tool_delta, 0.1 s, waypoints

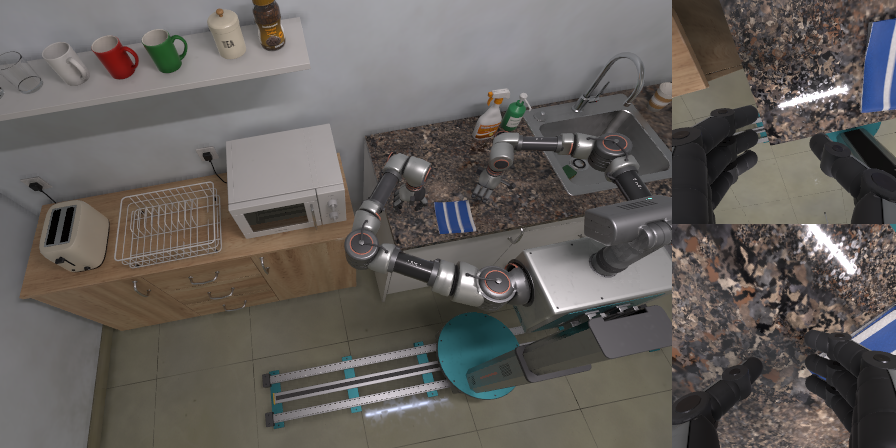R 544 1299 828, 1 100 -1, -55 0 -83, 37, tips 0 -28 145, 23 27 146, 0 27 146, -23 26 146. L 214 1204 711, 0 100 0, 99 0 -15, 45, tips 0 32 145, 23 -31 146, 0 -31 146, -23 -31 146. Base. Camera 2270, -5 88 47, 100 5 0

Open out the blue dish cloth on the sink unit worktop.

R472543503499499513501t500500500i500500500m500500500r500500500 L500500500500500500501t500500500i500500500m500500500r500500500 B500499500
